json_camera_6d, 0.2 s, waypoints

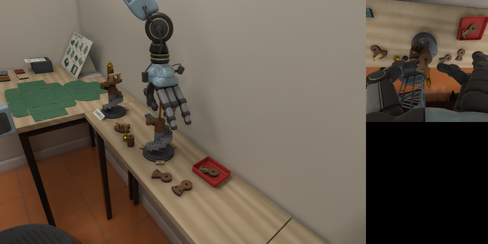R -79 -34 789, -3 89 46, 64 37 -67, 46, tips 0 -36 158, 30 111 167, 0 33 161, -30 114 166. Camera 550, 9 -86 -50
{"arm": {"position": [-0.079, -0.034, 0.789], "rotation": [0.766, -0.271, 0.583, 0.642, 0.371, -0.671], "gripper": 0.046, "thumb": [0.000, -0.036, 0.158], "index": [0.030, 0.111, 0.167], "middle": [0.000, 0.033, 0.161], "ring": [-0.030, 0.114, 0.166]}}

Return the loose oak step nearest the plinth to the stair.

{"arm": {"position": [-0.076, -0.063, 0.772], "rotation": [0.765, -0.270, 0.585, 0.643, 0.372, -0.669], "gripper": 0.049, "thumb": [0.000, -0.037, 0.158], "index": [0.030, 0.123, 0.158], "middle": [0.000, 0.035, 0.160], "ring": [-0.030, 0.124, 0.158]}}
